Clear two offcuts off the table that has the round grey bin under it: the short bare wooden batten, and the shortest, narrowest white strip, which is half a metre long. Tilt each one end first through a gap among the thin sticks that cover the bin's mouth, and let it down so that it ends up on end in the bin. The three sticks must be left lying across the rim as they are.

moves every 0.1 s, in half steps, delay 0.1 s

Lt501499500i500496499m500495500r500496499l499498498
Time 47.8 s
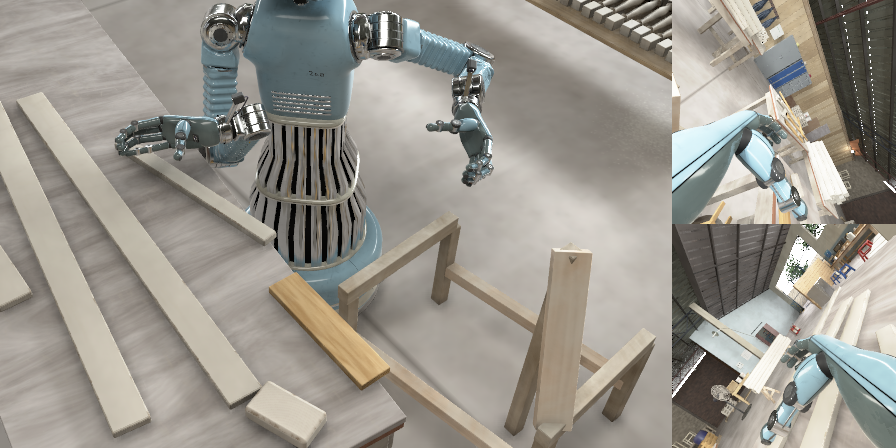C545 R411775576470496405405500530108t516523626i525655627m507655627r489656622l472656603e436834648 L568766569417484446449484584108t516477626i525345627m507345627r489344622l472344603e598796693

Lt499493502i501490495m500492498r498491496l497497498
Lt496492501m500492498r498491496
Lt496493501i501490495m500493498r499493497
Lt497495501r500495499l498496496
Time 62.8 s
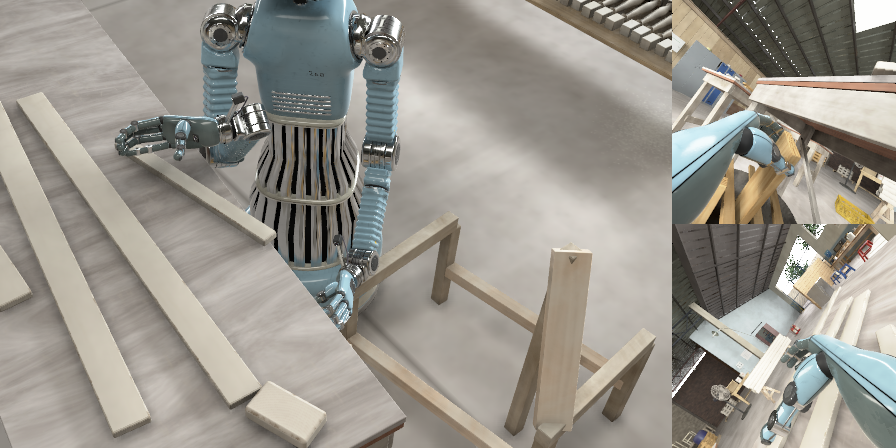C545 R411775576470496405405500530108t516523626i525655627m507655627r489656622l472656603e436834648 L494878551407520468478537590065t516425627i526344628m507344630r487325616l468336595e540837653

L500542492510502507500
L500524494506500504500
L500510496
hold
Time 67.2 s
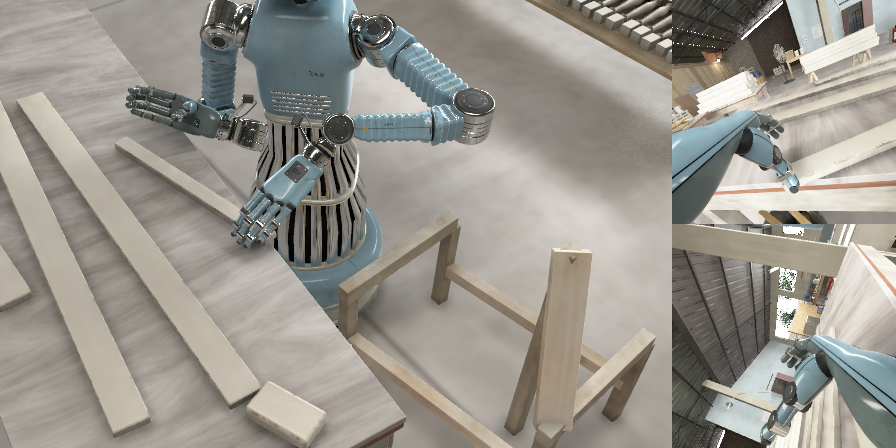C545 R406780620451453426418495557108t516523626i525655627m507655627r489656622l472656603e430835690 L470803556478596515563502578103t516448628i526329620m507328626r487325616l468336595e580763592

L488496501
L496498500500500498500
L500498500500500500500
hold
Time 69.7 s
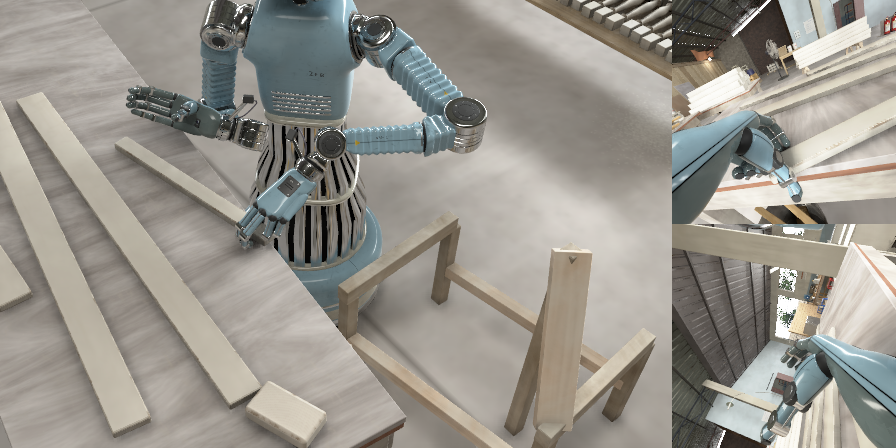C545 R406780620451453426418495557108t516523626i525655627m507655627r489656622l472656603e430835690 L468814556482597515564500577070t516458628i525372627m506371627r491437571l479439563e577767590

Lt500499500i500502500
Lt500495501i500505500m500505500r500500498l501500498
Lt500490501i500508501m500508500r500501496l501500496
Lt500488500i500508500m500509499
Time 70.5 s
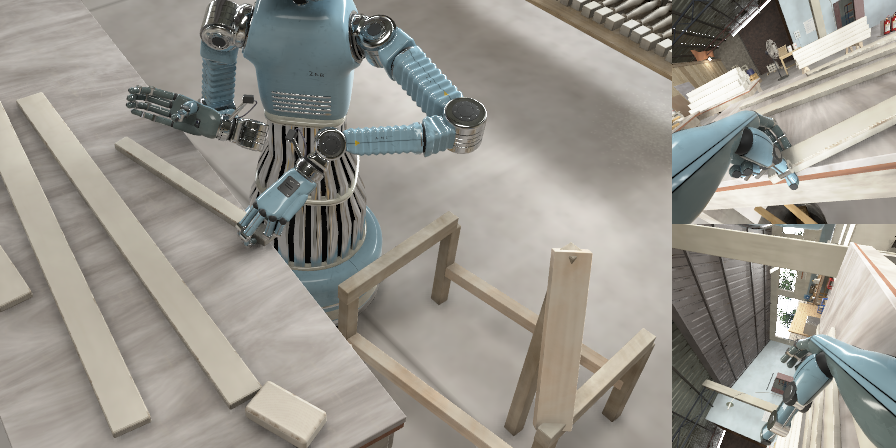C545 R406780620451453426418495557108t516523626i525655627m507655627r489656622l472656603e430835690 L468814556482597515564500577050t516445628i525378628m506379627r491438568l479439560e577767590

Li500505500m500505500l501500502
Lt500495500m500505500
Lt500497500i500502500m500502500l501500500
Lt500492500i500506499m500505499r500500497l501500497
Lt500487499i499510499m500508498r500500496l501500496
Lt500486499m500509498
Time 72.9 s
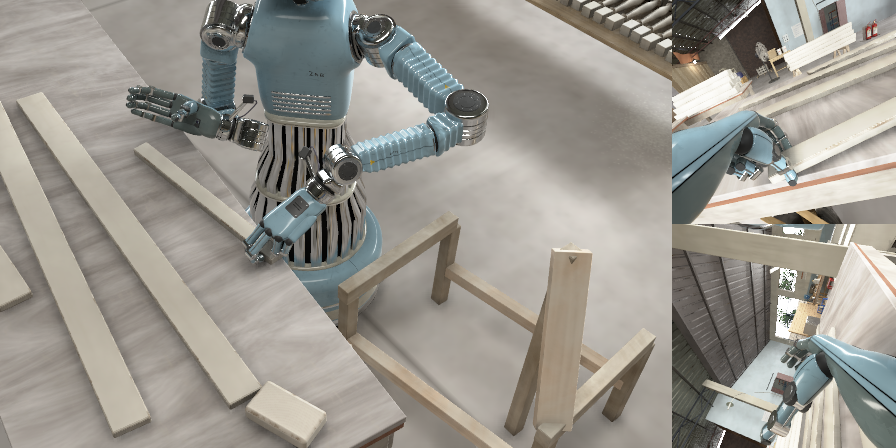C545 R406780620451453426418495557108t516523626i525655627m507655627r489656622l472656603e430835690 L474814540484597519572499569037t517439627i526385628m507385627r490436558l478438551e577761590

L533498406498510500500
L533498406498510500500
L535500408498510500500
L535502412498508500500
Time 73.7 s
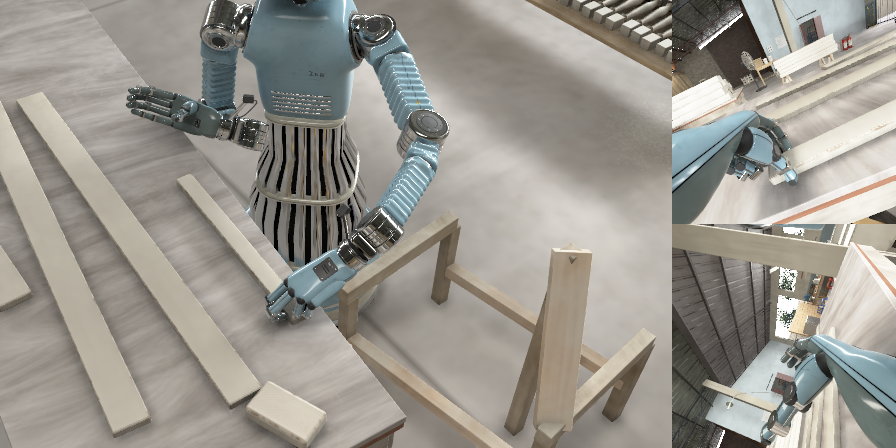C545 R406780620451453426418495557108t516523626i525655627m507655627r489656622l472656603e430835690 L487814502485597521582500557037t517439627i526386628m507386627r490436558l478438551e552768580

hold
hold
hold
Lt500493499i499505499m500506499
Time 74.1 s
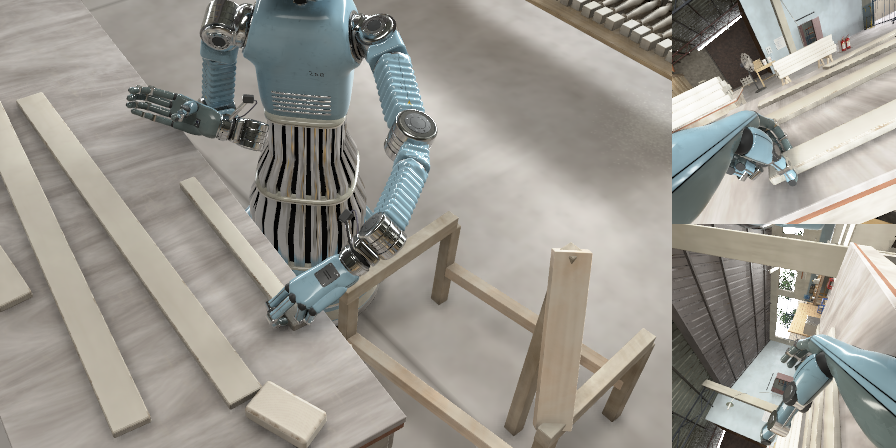C545 R406780620451453426418495557108t516523626i525655627m507655627r489656622l472656603e430835690 L488814499486597521583500556037t517439627i526386628m507386627r490436558l478438551e548768579

Lt500499500i500501500m500501500
Lt500502500i500498500m500498500
Lt500504500i500496500m500496500
Lt500509501i500489500m500490500r500500502l500500502
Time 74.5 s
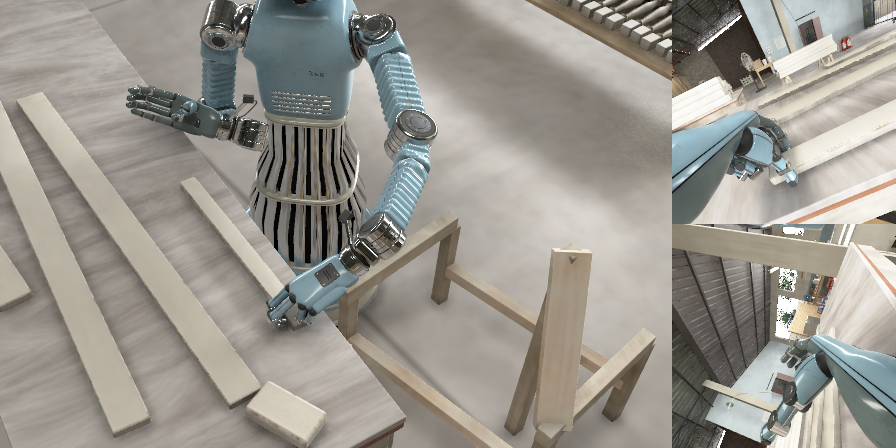C545 R406780620451453426418495557108t516523626i525655627m507655627r489656622l472656603e430835690 L488814499486597520582500557040t517440627i526384628m507384627r490436558l478438551e548768579

Lt500516500i500481499m500483500r500500505l501501505
Lt500515500i500486500m500485500r500501505l502502507
L502502500t500507500i500493500m499488500r500501509l501501505
Lm499493500r500500505l500499503
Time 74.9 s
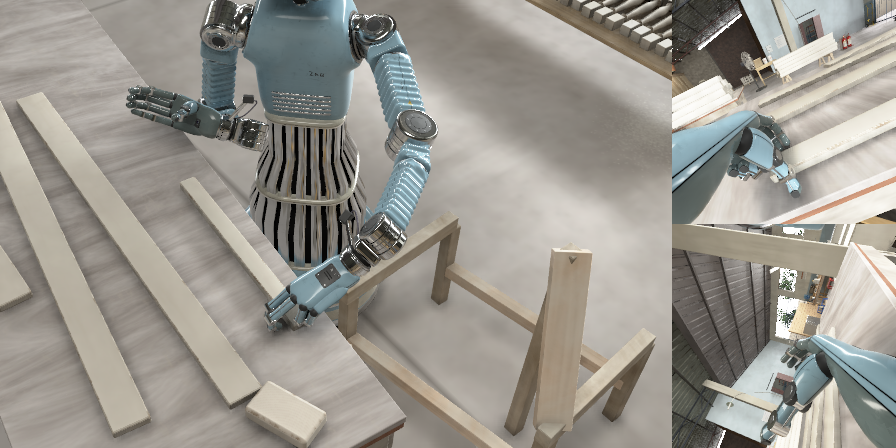C545 R406780620451453426418495557108t516523626i525655627m507655627r489656622l472656603e430835690 L489814499486597520582500557073t517456628i526367628m507367627r490437564l479439558e548768579

Li500501500r500499504l501500502
Lr500500503l501500502
Lm500499500r500500503l501500502
Lm500501500l501500502
Lr500500502
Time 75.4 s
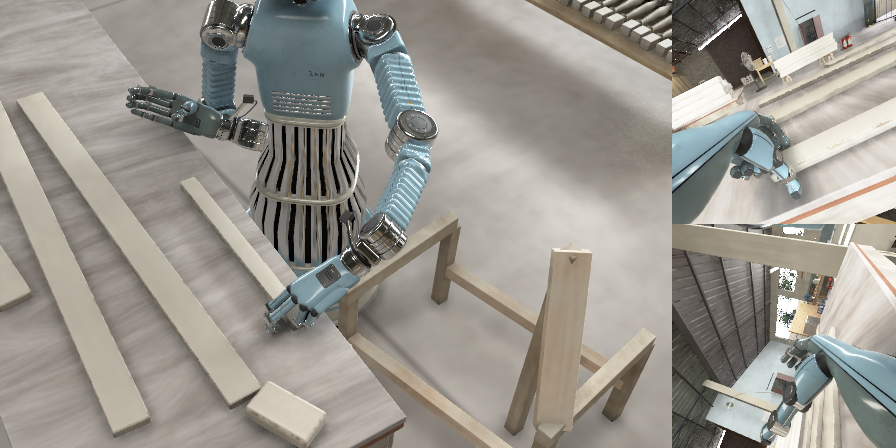C545 R406780620451453426418495557108t516523626i525655627m507655627r489656622l472656603e430835690 L489814499486597520582500557073t517455628i526368628m506364627r491437570l479439561e548768579

L498498502m500502501
L496490508l501500501
L489482515m501503501
L485476523498500498500
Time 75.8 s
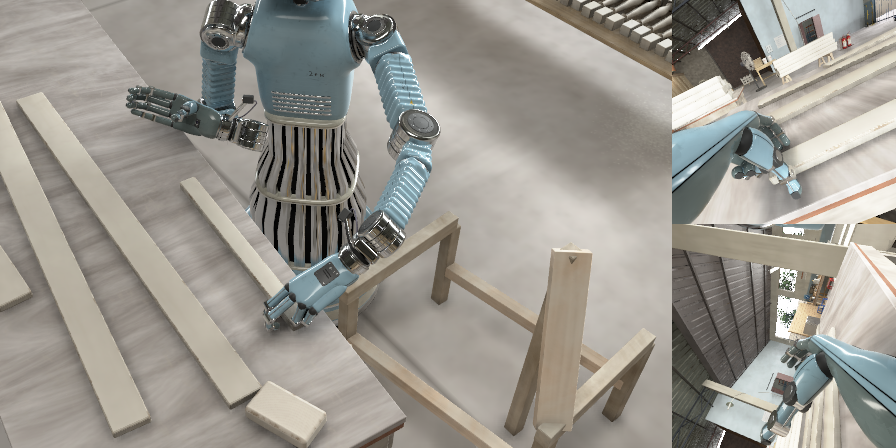C545 R406780620451453426418495557108t516523626i525655627m507655627r489656622l472656603e430835690 L488813500487597520582500557072t517455628i526368628m506366627r491437571l479439562e549767579

L476474535496500498500m500502500e546482510
L465478550494502498500
L454484566494502496500
L448494577494500496500
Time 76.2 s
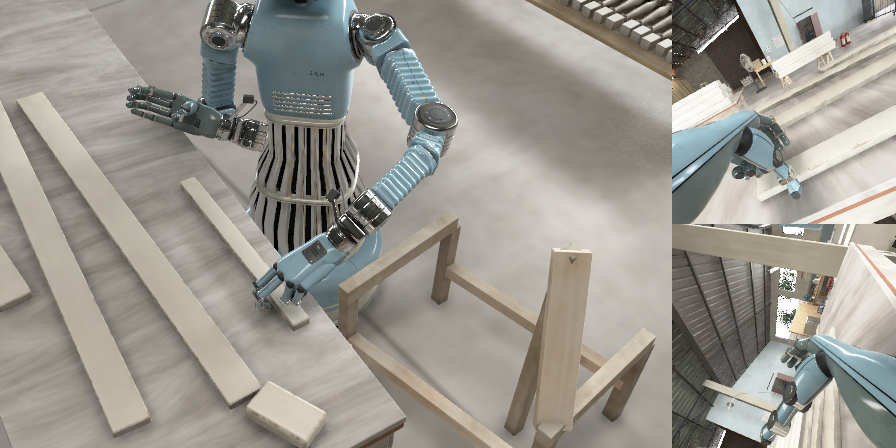C545 R406780620451453426418495557108t516523626i525655627m507655627r489656622l472656603e430835690 L480808511490598516582499557071t517455628i526368628m507368628r491437572l479439563e561763582

L443494585492500496500
L439494587494502496500
L439494587494502496500e504466500
L439496587494502496500
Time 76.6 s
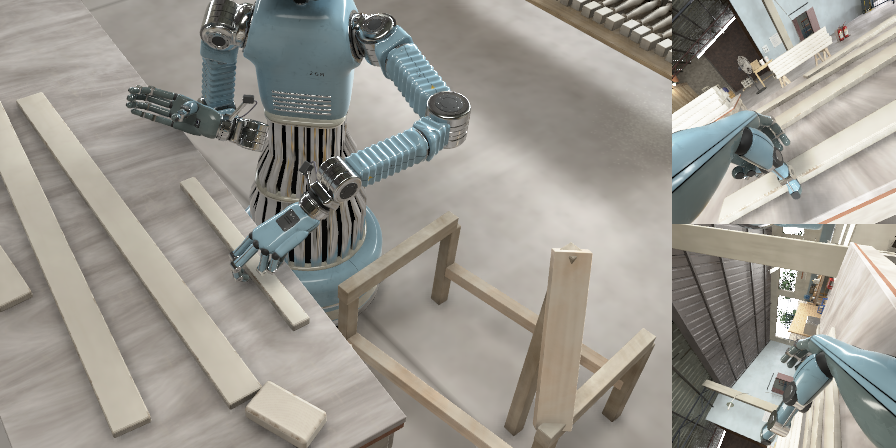C545 R406780620451453426418495557108t516523626i525655627m507655627r489656622l472656603e430835690 L469807527493599511582499557071t517455628i526368628m507368628r491437572l479439563e566759584

L441494587494502496500
L441496585494502494500
L441496585492500494500
L439496587492500496500
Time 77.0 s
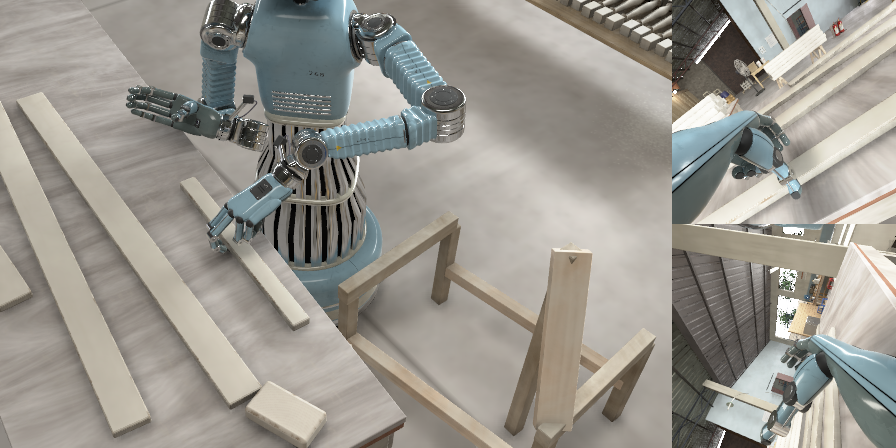C545 R406780620451453426418495557108t516523626i525655627m507655627r489656622l472656603e430835690 L455806548498600504583499557071t517455628i526368628m507368628r491437572l479439563e561754582

L439496587494502496500
L441496585494502494500
L448496575494500494500e435496485
L459496560494500496500
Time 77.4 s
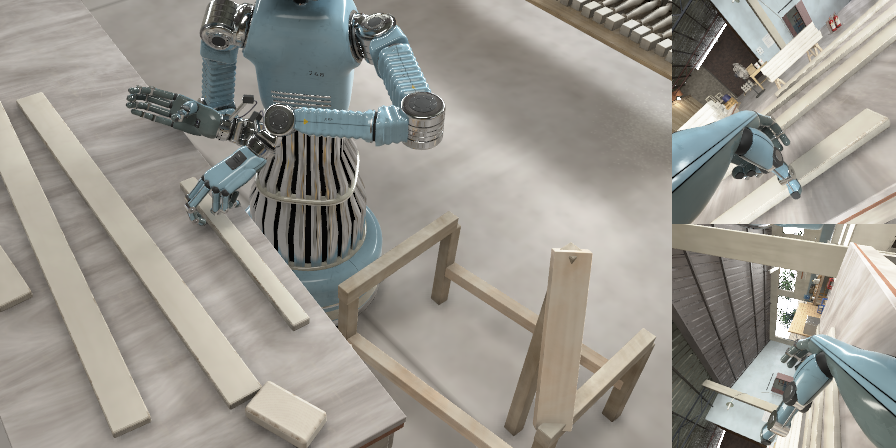C545 R406780620451453426418495557108t516523626i525655627m507655627r489656622l472656603e430835690 L444806565502600499583499556071t517455628i526368628m507368628r491437572l479439563e552756579

L474498539496502498500
L489498517
hold
hold
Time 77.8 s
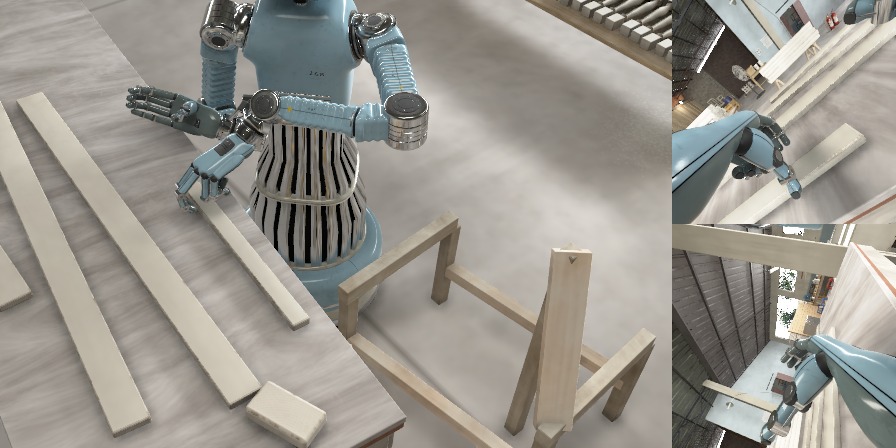C545 R406780620451453426418495557108t516523626i525655627m507655627r489656622l472656603e430835690 L439805572503600497583499556071t517455628i526368628m507368628r491437572l479439563e544756578

hold
L500530504t499496500i500505500m500505500
L500556508502502502500
L500548506t500496500i500505500m500505500
L500528502500500500500t500496500
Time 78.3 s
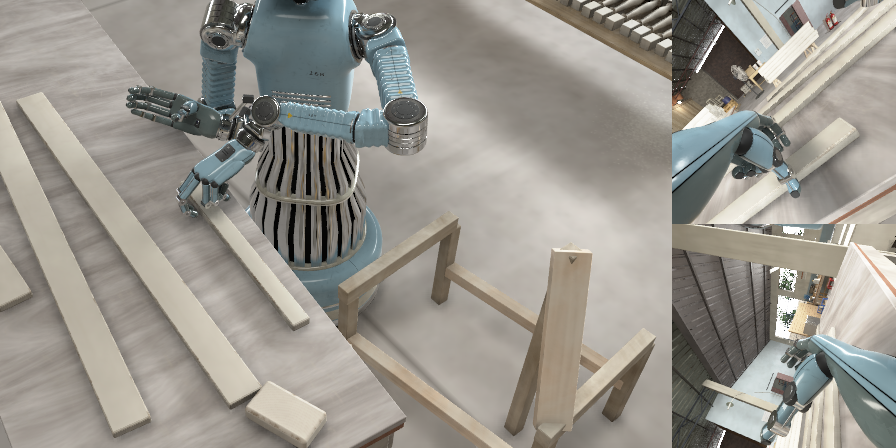C545 R406780620451453426418495557108t516523626i525655627m507655627r489656622l472656603e430835690 L439811573503600497583499555065t516452628i526371627m507371628r491437572l479439563e544760578

L500512502t500498500i500502500r500500499
Lt500498500i500501500r499500500
Lt500498500i500502500m500502499r500500499l501500499
Lt500495500i500504500m500504499r500501496l501500497
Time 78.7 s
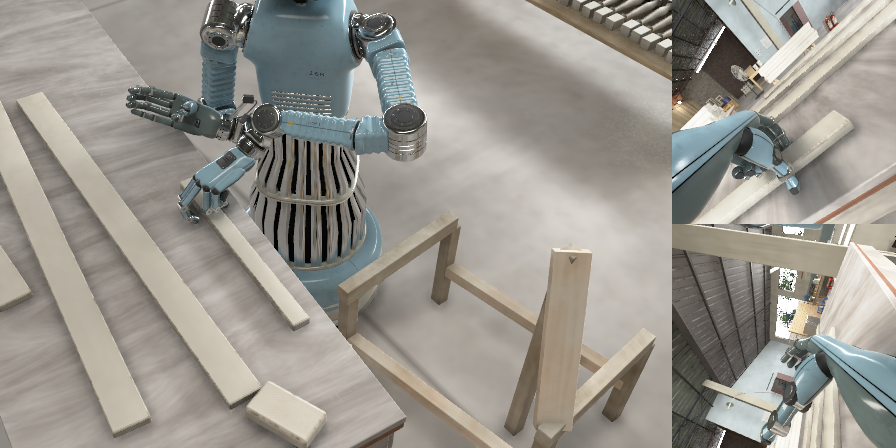C545 R406780620451453426418495557108t516523626i525655627m507655627r489656622l472656603e430835690 L439815573502600497583500556059t516449628i526373627m507373628r490437571l479439563e544763578

Lt500499500i500501500m501500500r500500501l501500500
Li500500501m500499501r500500501
Lt500496500i500505501m500505501
Lm500505500
Li500505500
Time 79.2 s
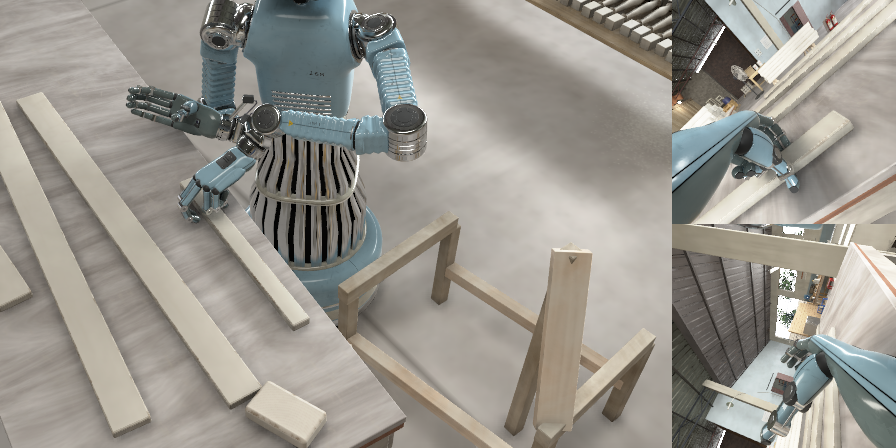C545 R406780620451453426418495557108t516523626i525655627m507655627r489656622l472656603e430835690 L439815573502600497583500555055t516447628i526375627m507375628r491437571l480439562e544763578

Lt500502500i500505500m500505500
Li500505500m500505500
Li500505500m500505500
Li500505501m500505500
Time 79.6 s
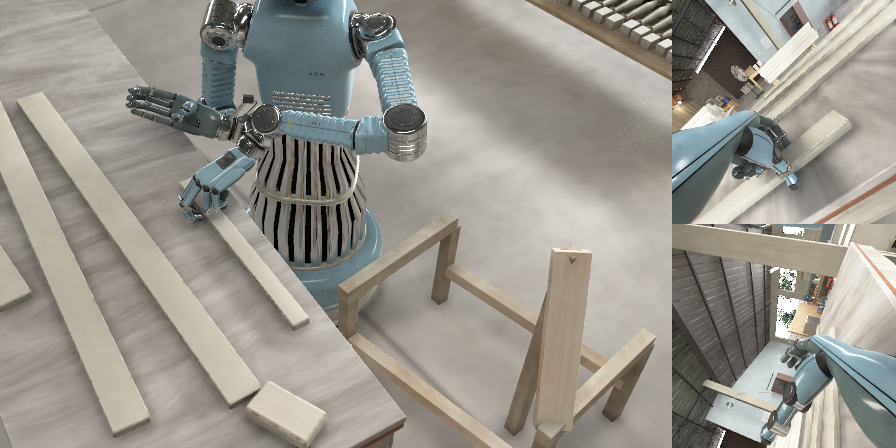C545 R406780620451453426418495557108t516523626i525655627m507655627r489656622l472656603e430835690 L439815573502600497583500555047t516445628i526380627m507383628r491437571l480439562e544763578

Li500505501m500500499
Li500505501m500499500
Lt500501500i500505500
Li500505500
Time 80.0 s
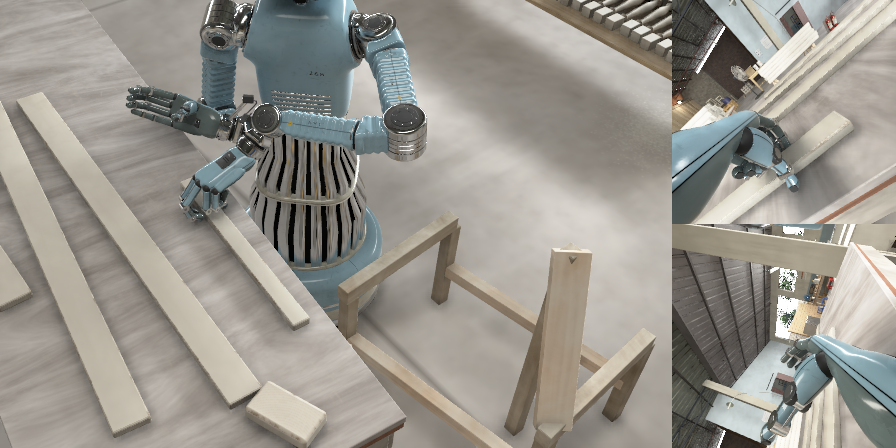C545 R406780620451453426418495557108t516523626i525655627m507655627r489656622l472656603e430835690 L439815573502600497583500555045t516446628i526384628m507384627r491437571l480439562e544763578

Li500505500
Lt500497500i499502500m500502500
Lt500491500i499504499m500506499r500500497l500500497
Lt501486500i499507499m500509498r500501496
Lt501486499i499509498m499508498l501500496
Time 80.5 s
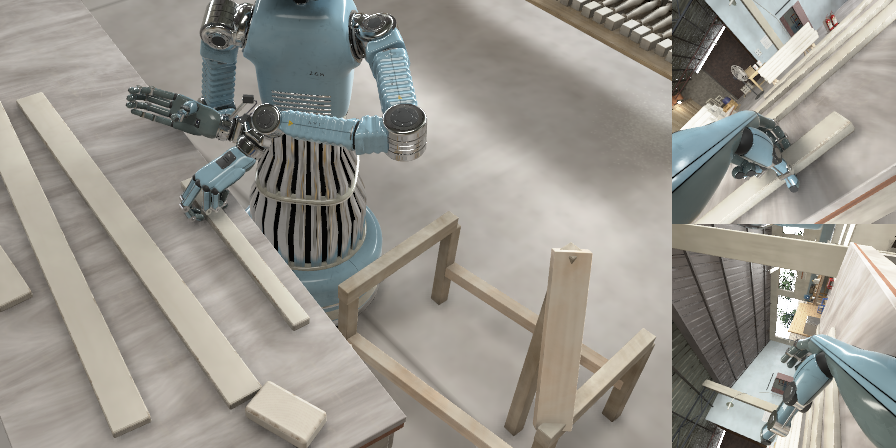C545 R406780620451453426418495557108t516523626i525655627m507655627r489656622l472656603e430835690 L439815573502600497583500555042t516445628i526387627m507386627r491437571l480439562e544763578

Lt501486499i499511499m499509498r500500496l501500496
Li499511498r500500496
Lr500500496l501500497
Lr499500496l500500497
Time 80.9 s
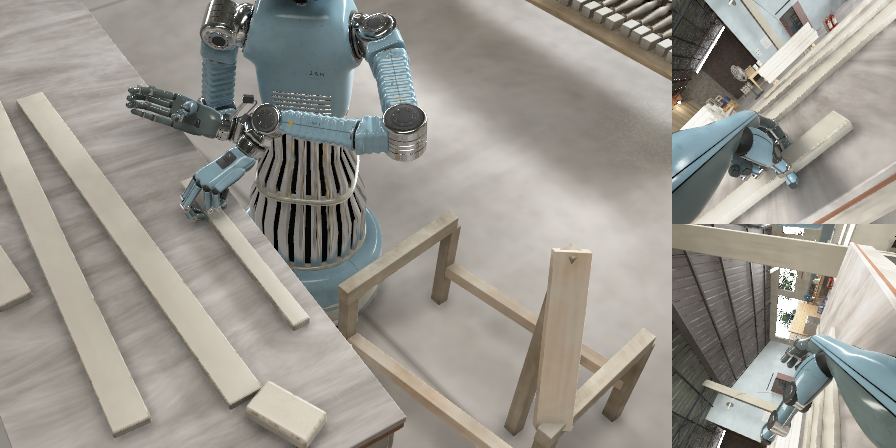C545 R406780620451453426418495557108t516523626i525655627m507655627r489656622l472656603e430835690 L439815573502600497583500555038t516442628i526387627m506387627r491438566l480439557e544763578

hold
L500500500502500500500r499500496l500500497
L502480498506500504500
L504454494512500507500r500499497l500499497e518468499
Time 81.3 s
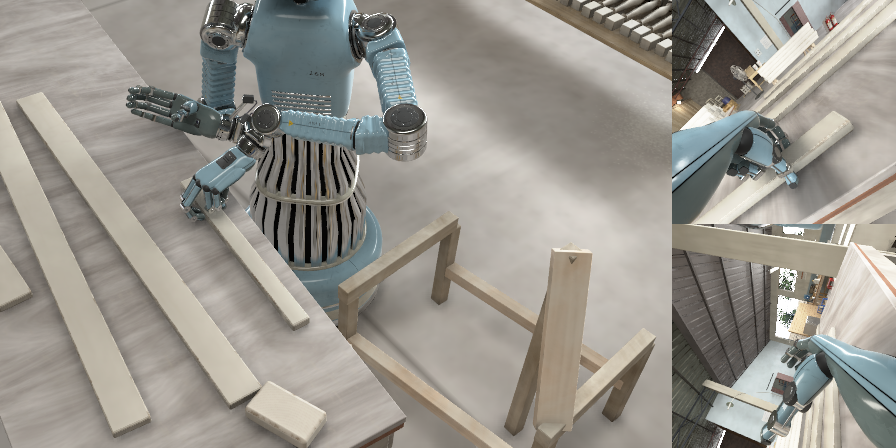C545 R406780620451453426418495557108t516523626i525655627m507655627r489656622l472656603e430835690 L439815573502600498583500555038t516441628i526388627m506387627r491438562l479439554e544763578

L504422492519500513500e528450501
L507400490525500517500
L509392488525500517500r499498499
L509394486527500517500
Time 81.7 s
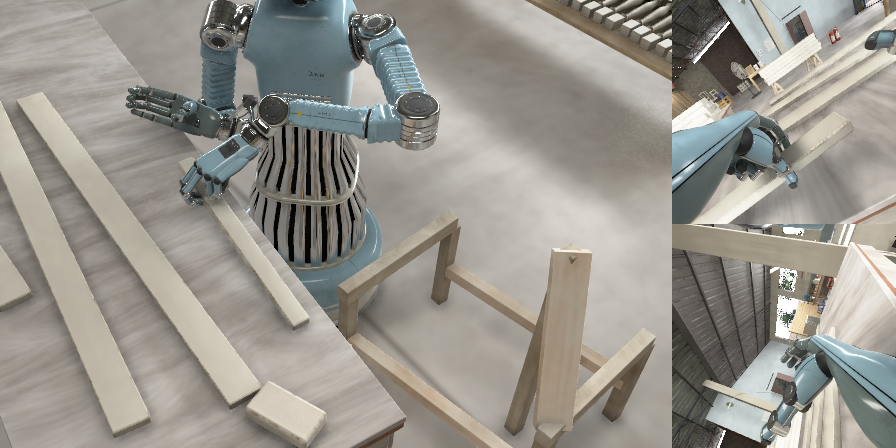C545 R406780620451453426418495557108t516523626i525655627m507655627r489656622l472656603e430835690 L440796572491599514583500555038t516441628i526388627m506387627r491438559l478438551e552752579

L509396484529500520500
L511396483529500520500
L513398481529500520500
L515402479529500520500
